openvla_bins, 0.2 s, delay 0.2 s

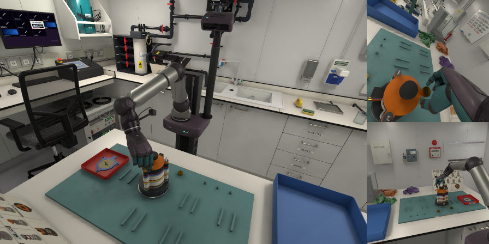R -147 166 684, -6 88 47, 62 41 -67, 22, tips 15 21 124, 15 73 125, 6 44 74, -10 40 66, -21 39 59. Base. Camera 661, 6 -88 -47

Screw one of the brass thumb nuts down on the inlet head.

133 129 128 129 117 122 65 128 128 128 128 128 128 128 128 128 128 128 128 128 128 128 128 128 128
